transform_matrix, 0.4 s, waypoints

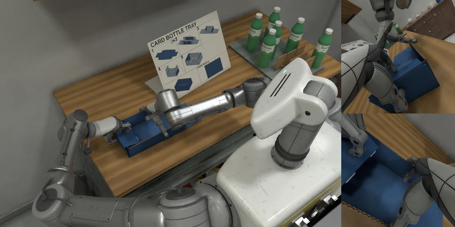R 619 -8 48, -14 0 -99, 99 -4 -14, 104, tips 6 -33 121, 27 150 109, 6 108 136, -19 149 111. L 636 136 59, -1 -41 -91, 2 91 -41, 25, tips 15 -22 122, 17 -80 124, 7 -47 81, -11 -43 71. Base. Camera -124 428 1115, 54 -38 -75, -56 -83 1
right matrix: 0.037 0.990 -0.138 0.619 0.999 -0.037 0.002 -0.008 -0.003 -0.138 -0.990 0.048; gripper: 0.104; thumb: 0.006 -0.033 0.121; index: 0.027 0.150 0.109; middle: 0.006 0.108 0.136; ring: -0.019 0.149 0.111
left matrix: -1.000 0.024 -0.011 0.636 0.027 0.912 -0.408 0.136 0.000 -0.408 -0.913 0.059; gripper: 0.025; thumb: 0.015 -0.022 0.122; index: 0.017 -0.080 0.124; middle: 0.007 -0.047 0.081; ring: -0.011 -0.043 0.071
base: 0.000 0.000 0.000

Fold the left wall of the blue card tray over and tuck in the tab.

right matrix: 0.032 0.987 -0.157 0.617 0.999 -0.032 0.001 -0.008 -0.004 -0.157 -0.988 0.037; thumb: 0.006 -0.028 0.124; index: 0.027 0.143 0.116; middle: 0.008 0.115 0.134; ring: -0.018 0.142 0.118
left matrix: -1.000 0.029 -0.001 0.638 0.029 0.986 -0.161 0.140 -0.004 -0.161 -0.987 0.055; gripper: 0.008; thumb: 0.015 -0.027 0.121; index: 0.018 -0.074 0.122; middle: 0.007 -0.047 0.078; ring: -0.011 -0.044 0.068
